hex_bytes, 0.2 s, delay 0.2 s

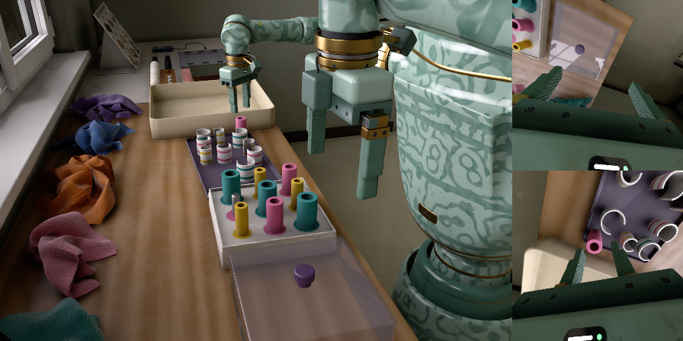R -56 441 1231, 1 100 0, -63 1 -77, 43. L 93 243 469, 0 100 0, 34 0 -94, 110. Base. Camera 552, -1 47 88, 100 2 0

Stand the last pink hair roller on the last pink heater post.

7FD7FB8058008008009B8800800800800800800000800800800
